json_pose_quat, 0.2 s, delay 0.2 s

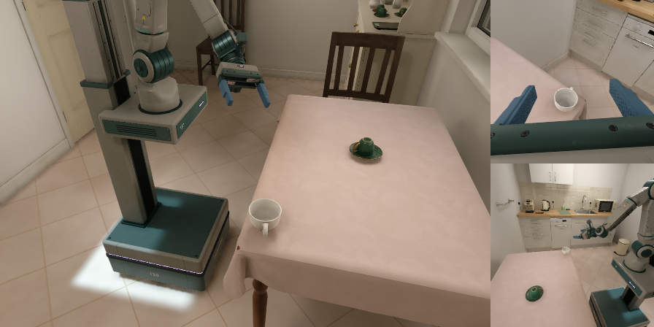R 470 -266 302, 49 -78 -38, -76 -60 25, 99. Camera 654 -1029 667, -20 79 -58, 97 24 -1
{"arm": {"position": [0.470, -0.266, 0.302], "rotation": [0.333, 0.775, -0.302, 0.445], "gripper": 0.099}}

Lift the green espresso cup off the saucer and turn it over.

{"arm": {"position": [0.545, -0.192, 0.265], "rotation": [0.247, 0.821, -0.228, 0.461], "gripper": 0.096}}
